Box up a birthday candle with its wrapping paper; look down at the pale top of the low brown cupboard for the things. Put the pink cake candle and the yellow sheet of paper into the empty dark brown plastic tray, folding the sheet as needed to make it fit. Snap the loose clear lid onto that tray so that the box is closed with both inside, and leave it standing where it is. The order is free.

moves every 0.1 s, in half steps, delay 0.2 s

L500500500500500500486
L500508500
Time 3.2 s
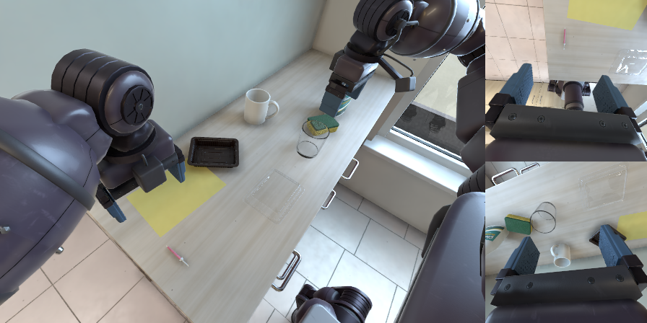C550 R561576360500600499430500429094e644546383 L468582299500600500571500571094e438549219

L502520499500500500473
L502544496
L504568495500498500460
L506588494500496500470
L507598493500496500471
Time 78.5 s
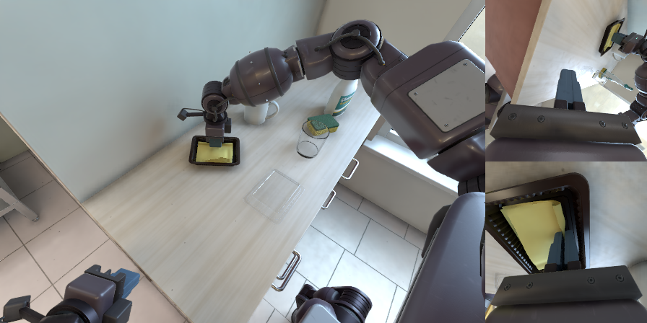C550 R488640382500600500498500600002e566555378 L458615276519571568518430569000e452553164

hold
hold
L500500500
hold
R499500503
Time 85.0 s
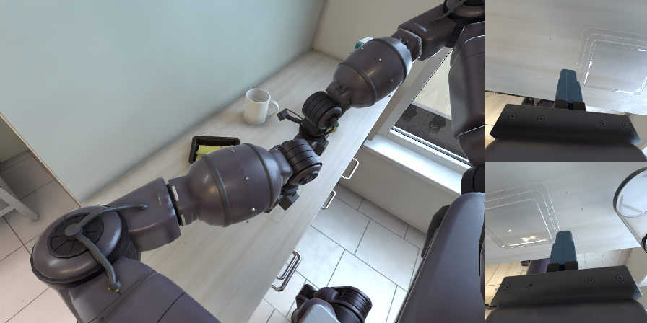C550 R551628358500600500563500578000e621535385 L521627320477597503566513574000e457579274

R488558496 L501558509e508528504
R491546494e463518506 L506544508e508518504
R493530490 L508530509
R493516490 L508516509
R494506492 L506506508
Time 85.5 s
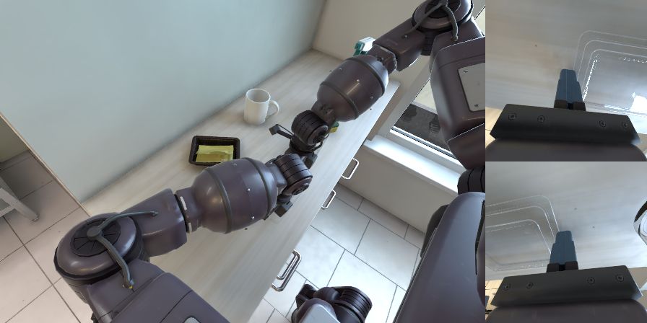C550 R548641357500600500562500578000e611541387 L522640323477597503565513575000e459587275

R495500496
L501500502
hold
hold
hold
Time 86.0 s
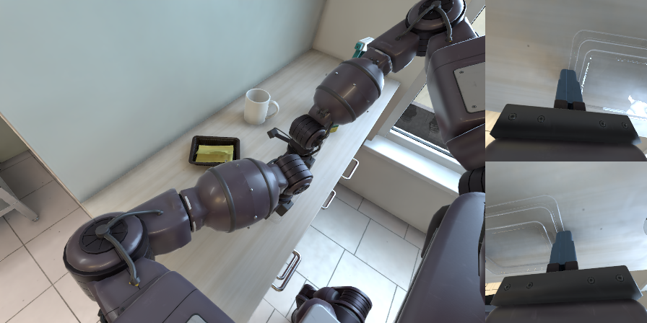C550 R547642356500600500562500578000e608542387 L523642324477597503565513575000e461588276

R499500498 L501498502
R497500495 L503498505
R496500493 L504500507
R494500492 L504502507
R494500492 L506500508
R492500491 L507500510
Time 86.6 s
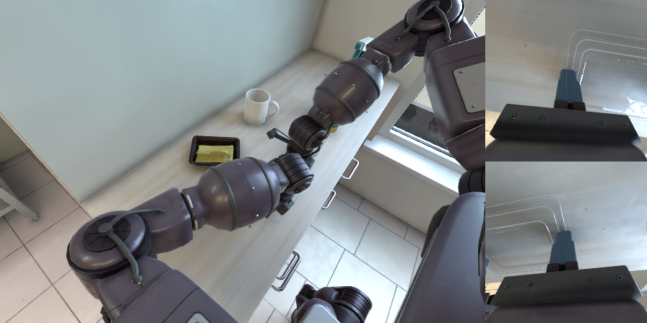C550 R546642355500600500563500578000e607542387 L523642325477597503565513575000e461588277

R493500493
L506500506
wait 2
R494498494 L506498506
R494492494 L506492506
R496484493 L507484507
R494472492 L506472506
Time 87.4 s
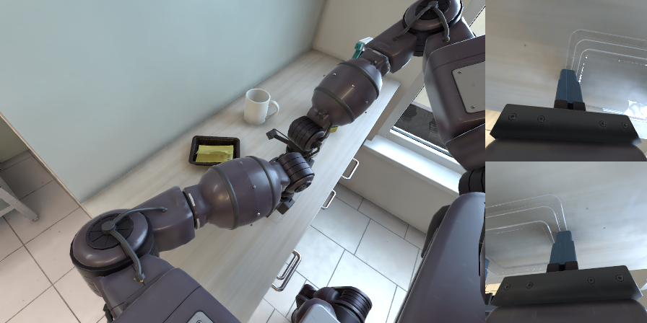C550 R546642355501600501563499578000e606542387 L523642325476597502565514575000e462588278

R494464492 L506464506
R493456493 L503456508
R492454496497502502500 L501454512503504498500
R487456499497504502500 L496454515503506498500
R481464501498508501500 L487464521502510496500
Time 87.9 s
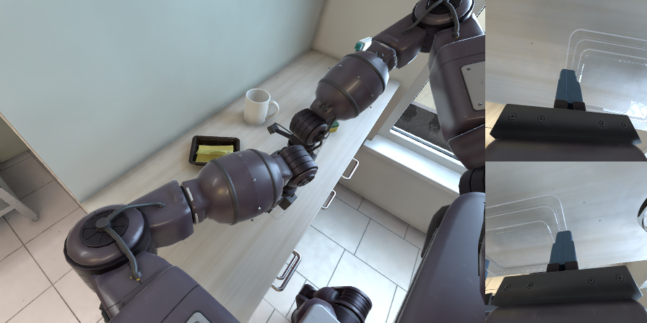C550 R546634355501600501563499578000e611538386 L523634325476597502565515575000e461583278

R476474504498512501500 L477474527503512498500
R471484507497516502500 L469484533503516498500
R469492511498518504500 L464490539503520498500
R465496512498520504500 L460496544503522498500
R463498513498520501500 L460498544503524498500
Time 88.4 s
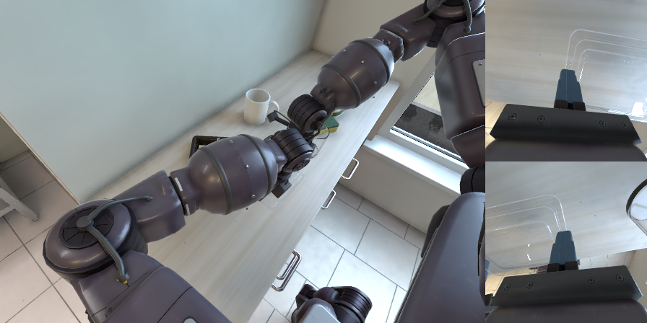C550 R543628357501600501569498572000e611536385 L518627329476597504570515570000e459579276

R462498511498520501500 L461498546503524498500
R462498511498522504500 L463498545503524498500
R460498512498522504500 L463498545503522498500
R460498512498522504500 L463500545502522496500
R458498514499520503500 L463500545502524496500
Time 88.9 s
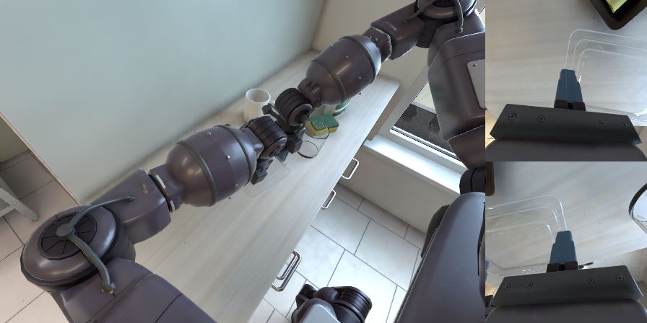C550 R535628362502600501583498556000e605537385 L505627340477597509583515554000e456577273

R460496512499520503500 L463500545503524498500
R460496512499520503500 L463498542503524498500
R460498512498522504500 L463498542501524497500
R461498514498522504500 L463500542501524497500
R461498517499522503500 L464502543502524499500
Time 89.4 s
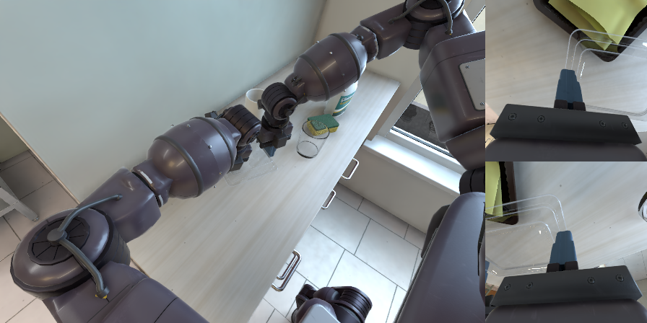C550 R528627366502600500591498542000e600537385 L494627349479597513591514539000e455577272

R461498517499522503500 L463500542503522498500
R460498515499522503500 L462500540503522498500
R462498516499522503500 L460500541502524499500
R462498516501522502500 L460500541502524499500
R463500517501522502500 L460500541502522499500
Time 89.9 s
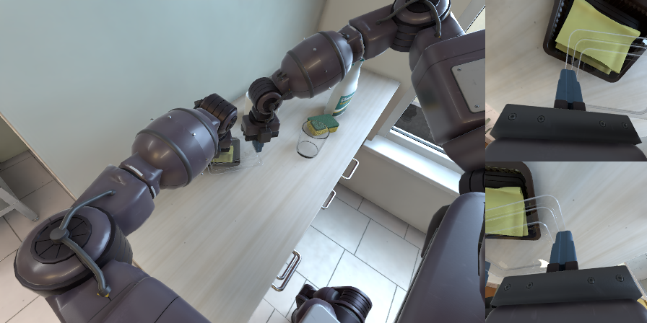C550 R519628370502600499597499524000e594539385 L483627359482597517597514522000e456577273

R464500515501520502500 L461502539502522499500
R468500514499518503500 L466502535500520500500
R475498512500516500500 L471500529500516500500
R480500509500512500500 L480500523500512500500
R485500506500508500500 L488500515500510500500
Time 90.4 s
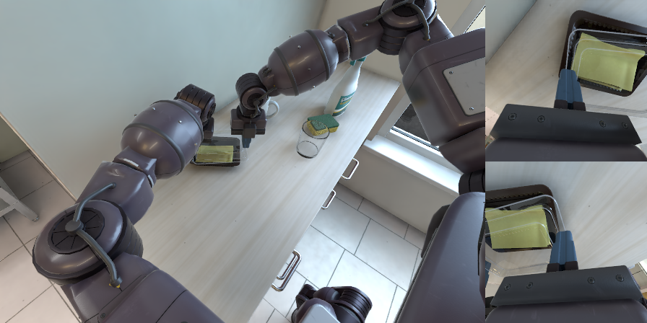C550 R511627374501600500600499507000e587541384 L473627369486597520599514503000e459578276

R489500502 L494500509
L501500504
hold
hold
hold
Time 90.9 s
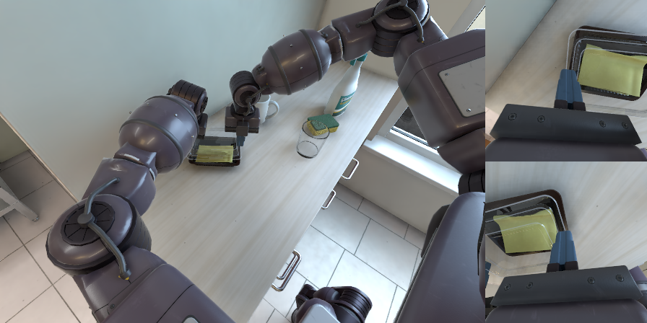C550 R507627375501600499600499501000e585542383 L469627373487597521599514497000e460578278

R498500501 L506500501
R496500501 L508502502
R496504501 L511504505
R498508501501502502500 L510510508
R498512501 L510514508
R498514501 L510518508
R497518499 L511520505
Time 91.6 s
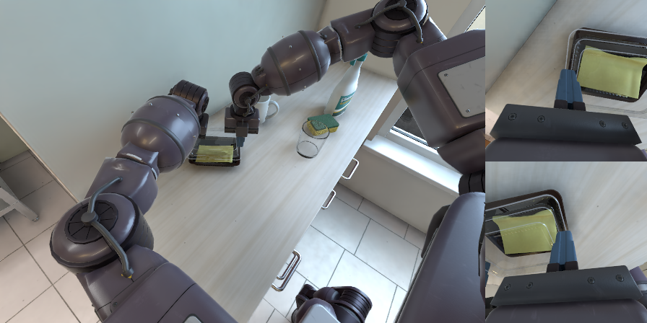C550 R507628375501600499600499501000e584542383 L470627374487597521599514497000e461579279

R496520501 L509524503
R496518501 L508520502
R494512499 L508516502
R494506499 L510508500
hold
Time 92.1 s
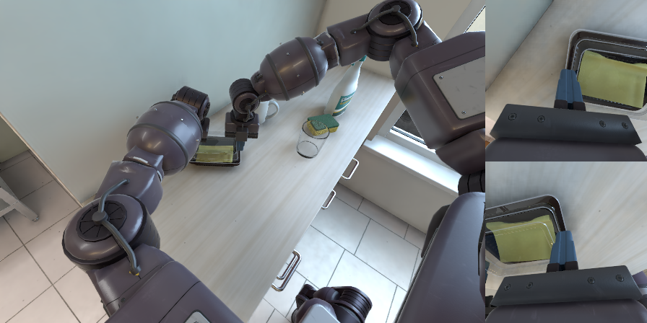C550 R508633375502600499600498500000e583545383 L470632375487597521599514497000e463581280

hold
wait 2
R495498496 L507502500
R495500496
R495502496 L507504500
R494504499 L508506502
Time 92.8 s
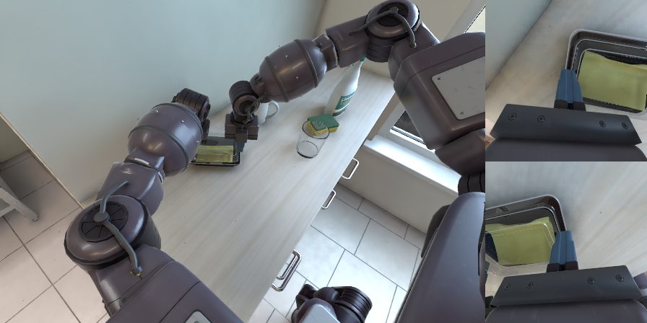C550 R508634375502600499600498500000e583545383 L470633375486597521599515497000e463582280

L508508502
R496502501
hold
hold
hold
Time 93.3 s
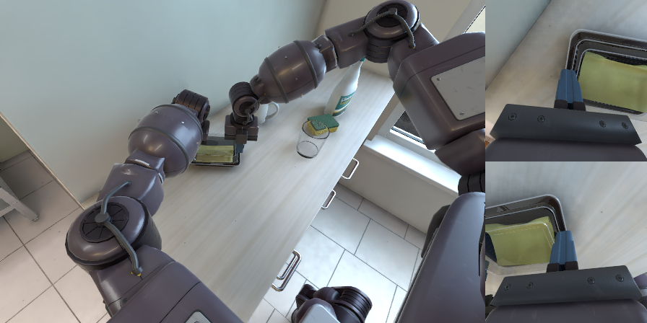C550 R507635375501600499600499500000e583546383 L470634375486597521599514497000e463582280

R497500499 L506502501
R500500500 L503502501
R504498499 L498500501
R507496500 L496496501
R507488500 L493486497
R503478501 L491472494
R497464499 L488458479
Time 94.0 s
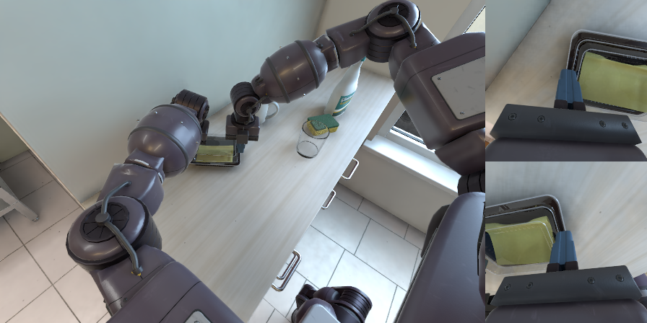C550 R508635374501600499600499500000e584545384 L469634375487597521599514497000e463583280

R492458498 L483450463
R477464498 L475456435
R461476500500498500500 L469466412
R445490501 L467476397e433482405
R438498501 L466476395e440478401
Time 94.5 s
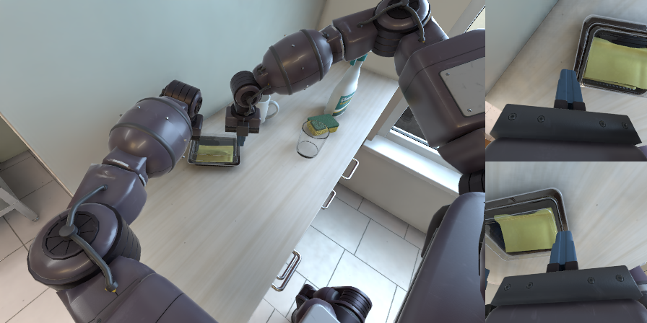C550 R506626374500600500600500500000e583542382 L465623365487597521599514497000e452577268

R440502500501500502500 L467478394e448480398
R442504500 L466476393e457482397
R458512499 L467478394e463482395
R474520501 L469480400e471482399
R489520502 L476484422e480484420
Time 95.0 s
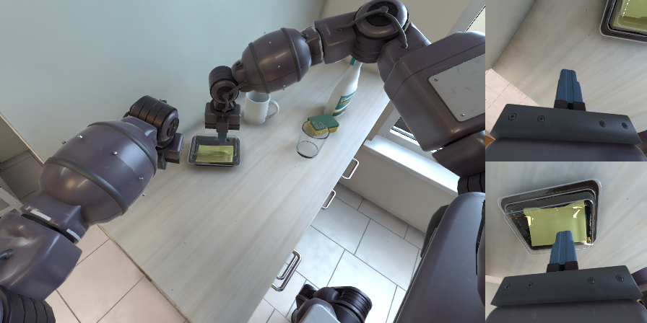C550 R492625374500600500600500501000e573545379 L457617341487597521599514497000e441573248

R497514502 L485488445
L493496471
hold
hold
hold
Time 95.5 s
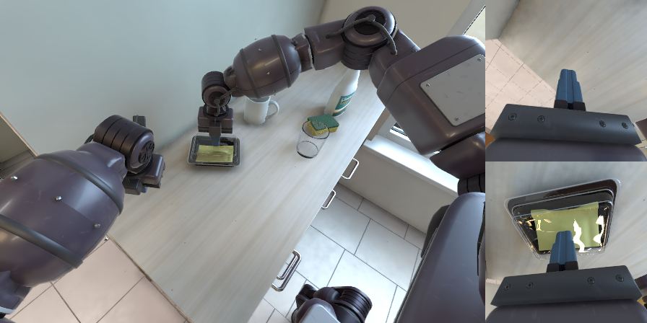C550 R489629374500600500600500501000e569548378 L452614323487597521599514497000e437570230

hold
R500500500 L500500500
R500504500
R500510500
R500514500
R500516500
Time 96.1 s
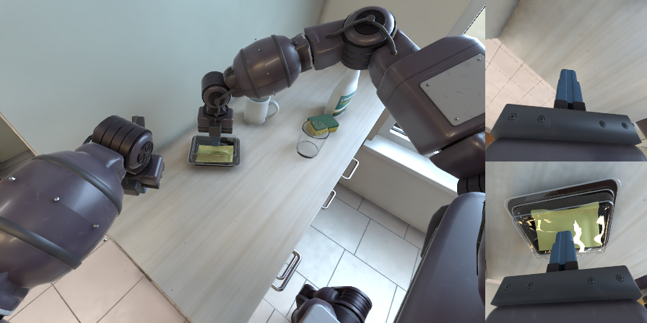C550 R489629374500600500600500501000e569548378 L452614323487597521599514497000e437570230

R500514500
R500520500
R501524502500498500500
R501526502
hold
